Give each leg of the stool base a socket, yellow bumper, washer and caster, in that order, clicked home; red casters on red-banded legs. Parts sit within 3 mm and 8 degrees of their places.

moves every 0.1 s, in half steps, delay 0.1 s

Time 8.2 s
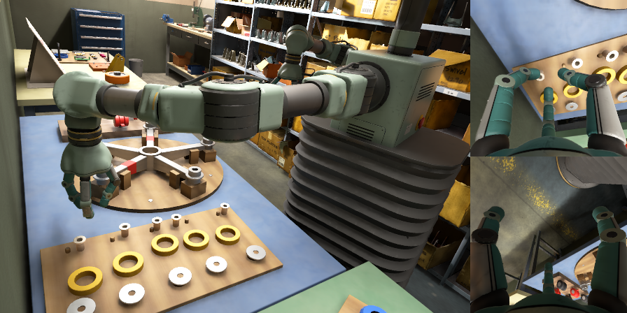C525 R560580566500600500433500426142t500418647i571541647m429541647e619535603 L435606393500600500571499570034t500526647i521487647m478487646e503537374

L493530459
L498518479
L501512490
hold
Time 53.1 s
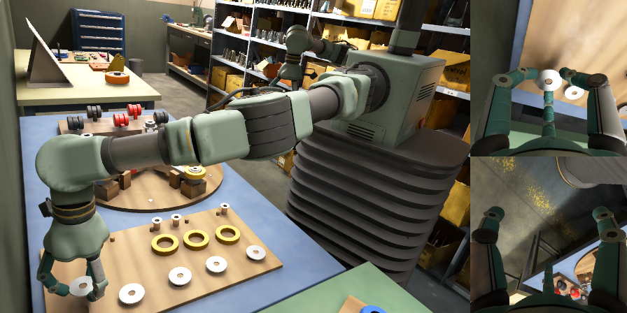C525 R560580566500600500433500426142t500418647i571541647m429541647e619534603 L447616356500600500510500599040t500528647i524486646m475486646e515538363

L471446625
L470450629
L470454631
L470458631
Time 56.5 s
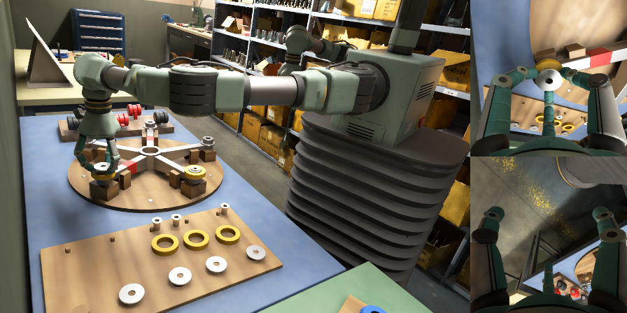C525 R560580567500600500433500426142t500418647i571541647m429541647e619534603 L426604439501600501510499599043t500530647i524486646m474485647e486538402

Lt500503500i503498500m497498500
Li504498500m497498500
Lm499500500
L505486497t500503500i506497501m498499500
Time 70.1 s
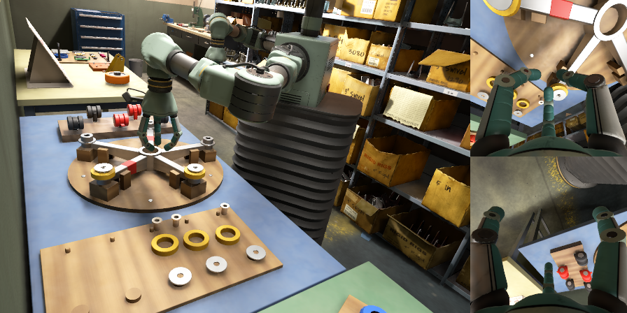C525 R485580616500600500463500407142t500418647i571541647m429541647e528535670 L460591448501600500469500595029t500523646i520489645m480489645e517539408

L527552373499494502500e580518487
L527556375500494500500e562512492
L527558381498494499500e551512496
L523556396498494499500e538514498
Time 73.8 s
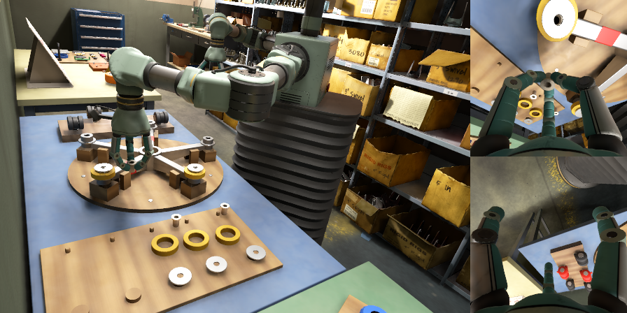C525 R485580616500600500463500407142t500418647i571541647m429541647e528534670 L445597435501600499463501593011t500512645i512493646m487493646e510538410

L404478612
L404482612
L404486614
L404488614
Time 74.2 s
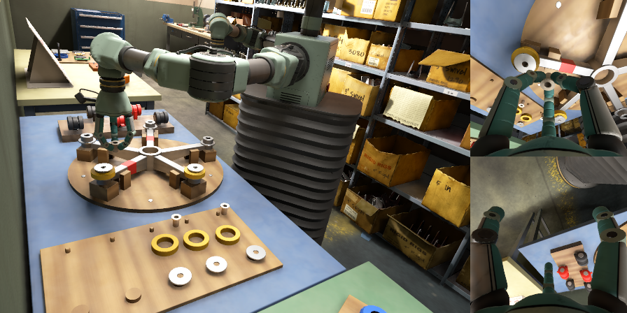C525 R485580616500600500463500407142t500418647i571541647m429541647e528534670 L428594453501600499463501593011t500512645i512493646m487493646e490534420

L404492614e392482603
L404496612e399484611
L404502612e404488621
L405508611
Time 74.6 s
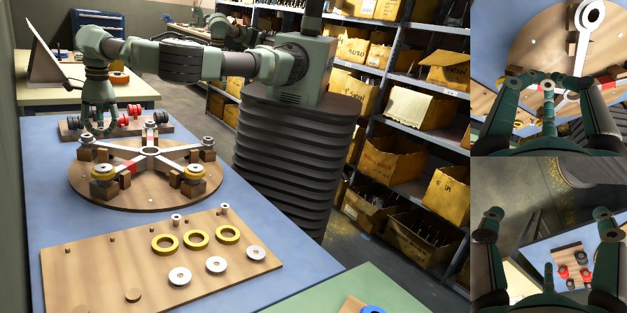C525 R485580616500600500463500407142t500418647i571541647m429541647e528534670 L412593471501600500463501593011t500512645i512493646m487493646e473530435

L419518598
L434526579t500492496i489507493m511506494
L461528551t500491495i487508492m513507493
L480524526t500492496i489507493m511506494
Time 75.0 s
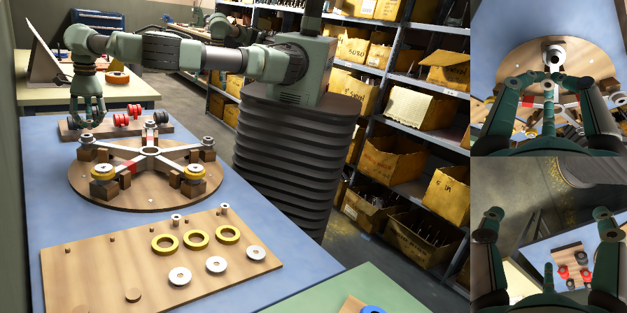C525 R485580616500600500463500407142t500418647i571541647m429541647e528534670 L398595488501600500463501593011t500512645i512493646m487493646e460531455

L496516507t500494497i491506495m509504495
hold
hold
hold
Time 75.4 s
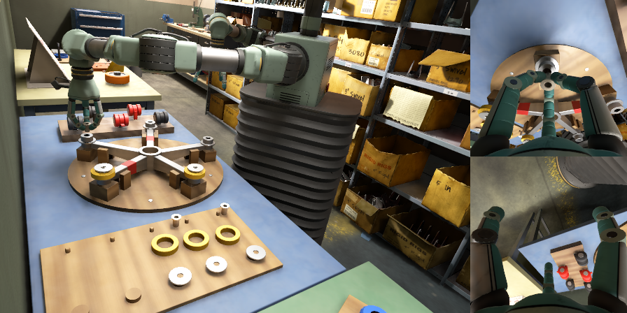C525 R485580616500600500463500407142t500418647i571541647m429541647e528534670 L395599491501600500463501593011t500512645i512493646m487494646e458533459

hold
L502498501
L501502496
L502504494
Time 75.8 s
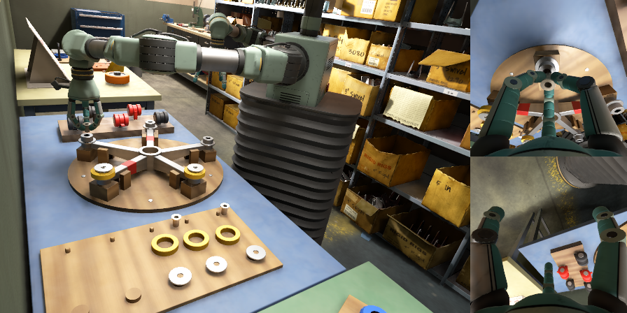C525 R485580616500600500463500407142t500418647i571541647m429541647e528534670 L395599491500600500463501593011t500512645i512493646m487494645e458533459

L501508496
L502510499
L504512501
L504512501
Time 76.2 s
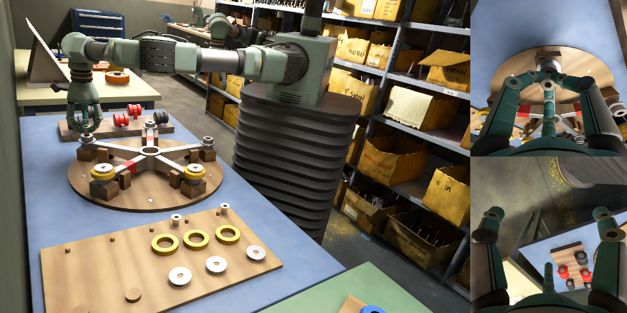C525 R485580616500600500463500407142t500418647i571541647m429541647e528534670 L394601490501600500463501593011t500513645i512493646m487494645e458534459

L504508501
hold
hold
L504498501
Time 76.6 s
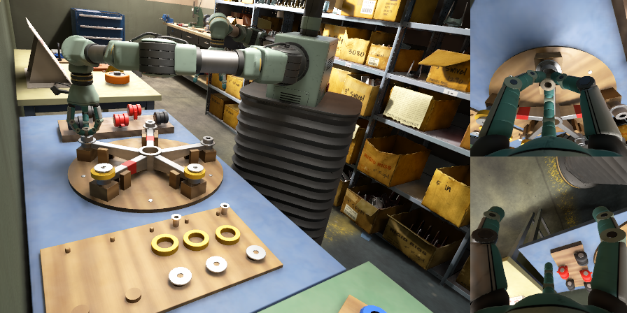C525 R485580616500600500463500407142t500418647i571541647m429541647e528534670 L394603490501600500463501593011t500512645i512493646m487494645e458535459

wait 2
Lt500497499i495503498m505503498
Lt500499500i499500500m501500500
Lt500501500i501499500m499499500
Lt500503500i502499500m498499500
Lt500504499i503499499m497498499
Lt500507500i506497500m495497500
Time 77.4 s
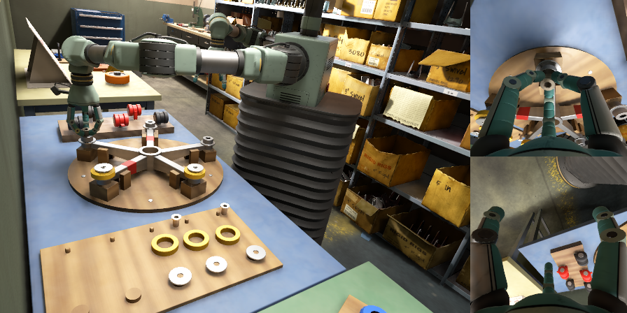C525 R485580616500600500463500407142t500418647i571541647m429541647e528534670 L395603490501600500463501593014t500514646i513492646m486493646e458535459

Lt500506500
Lt500505501m497497501
hold
hold
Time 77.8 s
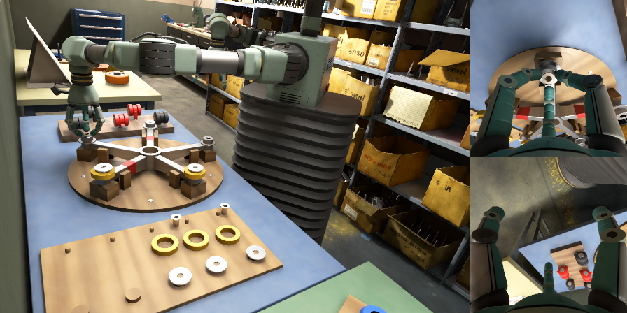C525 R485580616500600500463500407142t500418647i571541647m429541647e528534670 L395603490501600500463501593027t500521646i519489646m481490646e458535459

L504494501t500496500i496502500m503502500
L504488501
L504486499t500496500m504502500
L504488499t500496500i496502500m504502500
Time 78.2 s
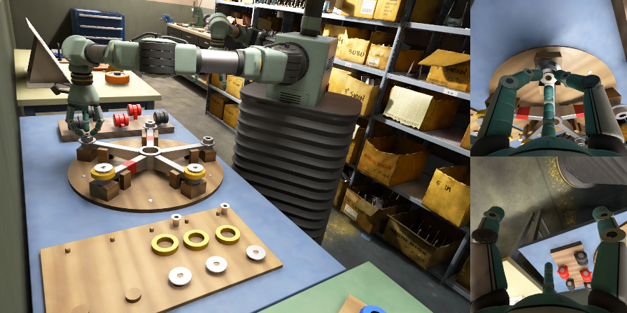C525 R485580616500600500463500407142t500418647i571541647m429541647e528534670 L395603490501600500463500593022t500519646i516491646m483490646e458535459

Lt500496500i496502500m504502500
Lt500496500i496502500m504502500
Lt500496500i496502500m504502500
L502498501t500496500i496502500m504502500
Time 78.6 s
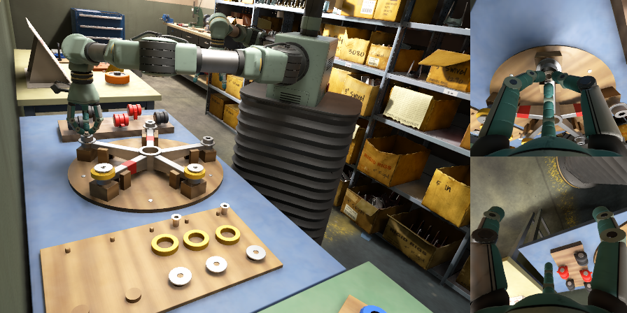C525 R485580616500600500463500407142t500418647i571541647m429541647e528534670 L395602490501600500463501593012t500514646i512493647m487493646e458534459

L504504501t500496500i496502500m504503500
L504510501t500496500i496503500m504503500
L503516503t500496500i496503500m504503500
L504520501t500496500i496503500m504502500
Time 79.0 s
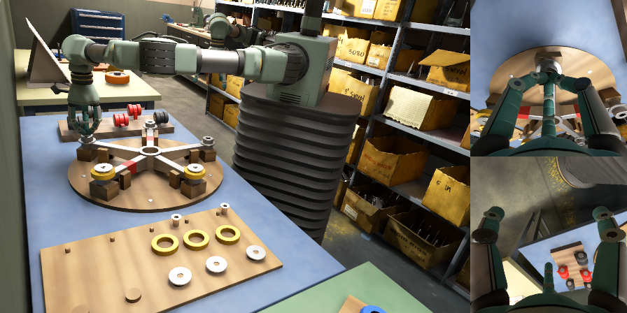C525 R485580616500600500463500407142t500418647i571541647m429541647e528534670 L395602490500600500463500593002t500509646i508496647m492495646e458534459

L504526501t500496500i496502500m504502500
L504532501t500497499i495503498m504502498
L504536501t500492495i489507493m511506493
Lt500487493i483510489m517510489
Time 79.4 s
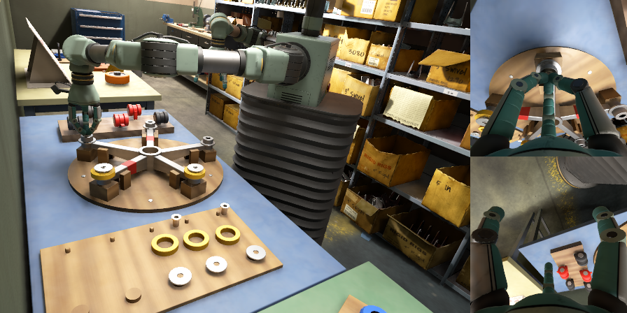C525 R486580616500600500463500407142t500418647i571541647m429541647e528534670 L395603490499600500463500593000t500507647i506496647m493496647e458535459

Lt500487493i483511489m517510489
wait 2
L507514498
L507494496t500489494i484511490m516510490
L519470483t500500498i495504495m505503495
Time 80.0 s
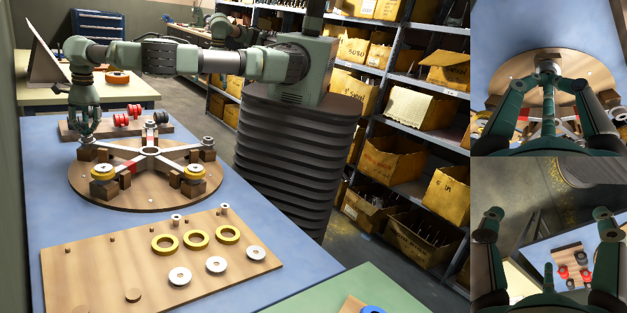C525 R486580616500600500463500407142t500418647i571541647m429541647e528535670 L394603490499600500463500593000t500506646i505495646m494496646e457535459

L534448466501502498500t500521502i516492501m484491501
L556438439t500533501i530483501m470482501
L577446416499506502500t500531501i530482502m470482502
L590466401500506500500t500519499
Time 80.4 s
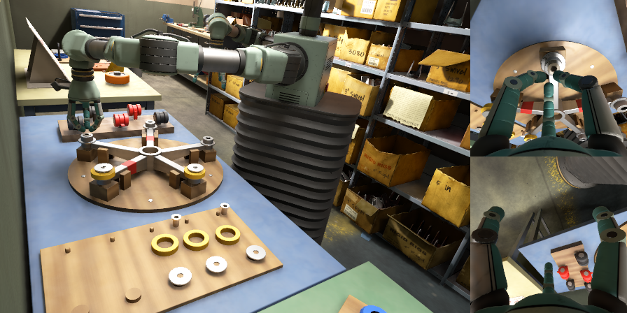C525 R485580616500600500463500407142t500418647i571541647m429541647e528534670 L398598486500600500464500593026t500524647i517490646m483490647e461532453

L594480395500508500500t500508499m491495499
L592492393501508498500
L592498395501508498500
L592502395500506500500
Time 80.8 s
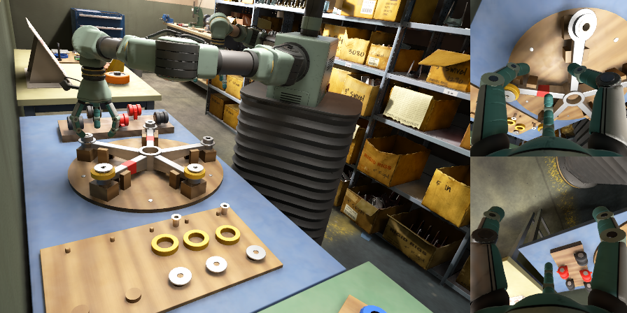C525 R486580616500600500463500407142t500418647i571541647m429541647e528534670 L412593469500600500467500595070t500543647i537478647m463478647e474530434

L594504393500506500500
L594508393500506500500
L594510393500508500500
L594514395500508500500
